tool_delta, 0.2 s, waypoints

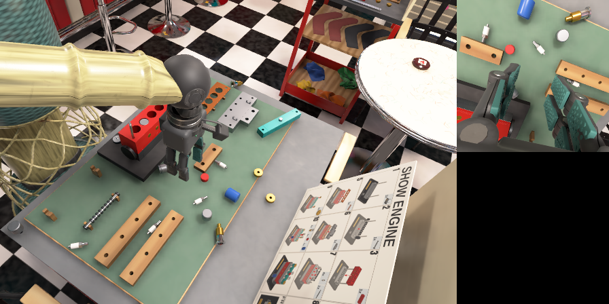R -42 567 390, -1 100 0, -45 0 -90, 47. Base. Camera 724, 8 80 60, 100 -10 0

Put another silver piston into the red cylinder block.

R550523524499502510500
